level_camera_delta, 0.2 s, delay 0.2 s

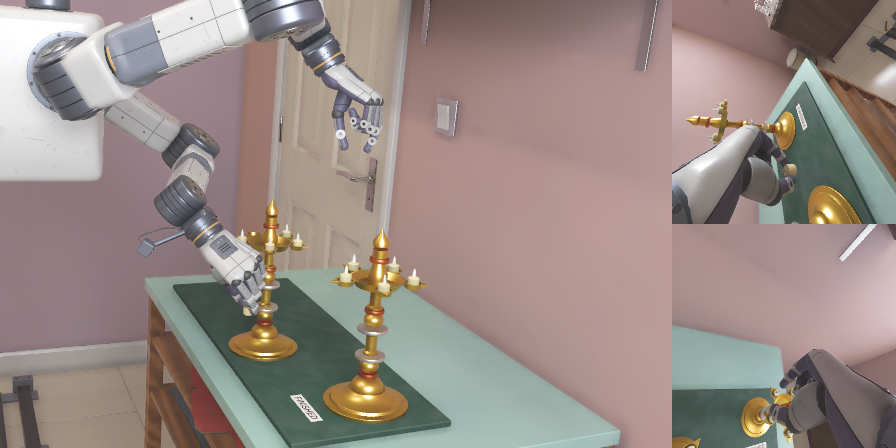R 53 205 1415, 0 100 0, 99 0 -11, 14, tips 15 26 125, 15 67 126, 6 43 74, -10 40 66, -22 39 59. L -115 506 1380, 39 87 31, -63 1 77, 5, tips 15 -33 124, 15 -61 126, 7 -45 65, -10 -42 58, -21 -41 53. Base. Camera 1440, 2 24 97, 100 -8 0

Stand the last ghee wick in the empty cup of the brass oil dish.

R500500500500500500499t500500500i500500500m500500499r500500500l501500499 L486404501500516501495t500492498i501507498m500500500r500500500l501500500 B500500500
